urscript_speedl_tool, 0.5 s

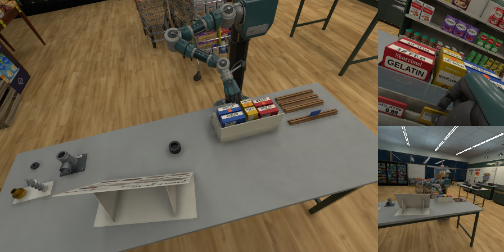R 195 715 700, 30 90 -31, 3 -34 -94, 0, tips 15 40 124, 17 54 126, 7 45 63, -10 43 55, -22 41 51. Base. Camera 1603, -9 78 62, 99 11 0

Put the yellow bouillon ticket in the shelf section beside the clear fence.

speedl(in_tool([-0.006, -0.002, 0.020, 0.00, 0.00, 0.00]), a=5)
rq_move(255)
set_thumb([0.002, -0.001, 0.000])
set_index([0.000, 0.000, 0.000])
set_middle([0.000, 0.000, 0.000])
set_ring([0.000, 0.000, 0.000])
set_little([0.000, 0.000, 0.000])
set_base([0.000, 0.000, 0.000])
